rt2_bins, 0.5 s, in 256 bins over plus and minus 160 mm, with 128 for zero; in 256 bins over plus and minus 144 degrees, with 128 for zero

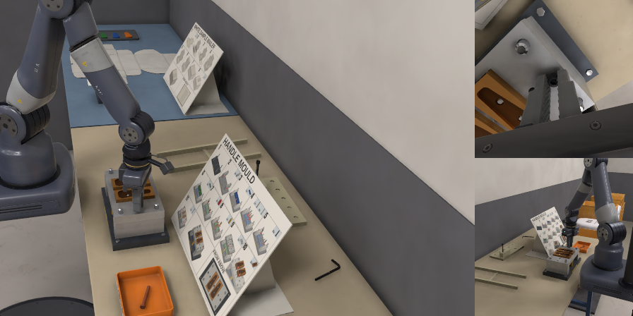R 325 -185 110, -1 0 -100, -40 -92 1, 12. Base. Camera 159 -1294 899, 32 81 -49, 94 -32 7

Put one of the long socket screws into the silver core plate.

0 128 128 129 128 128 75 255 128 128 128
